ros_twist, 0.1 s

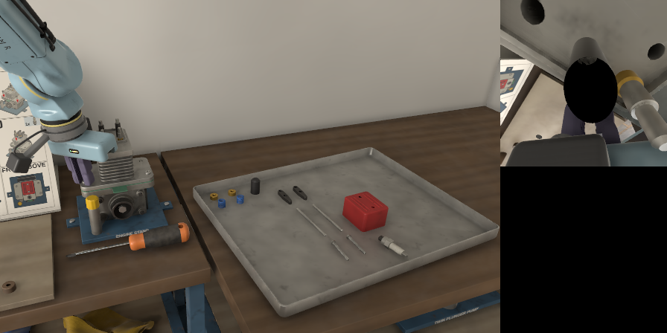R 542 -133 104, 8 -12 -99, -65 -76 4, 9. Base. Camera -201 -146 507, 81 -33 -48, -36 -93 3

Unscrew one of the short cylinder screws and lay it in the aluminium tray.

twist: {linear: {x: -0.007, y: -0.005, z: -0.001}, angular: {x: 0.00, y: 0.00, z: 0.52}}
gripper: {position: 0.000}
cmd_vel: {linear: {x: 0.000, y: 0.000}, angular: {z: 0.00}}
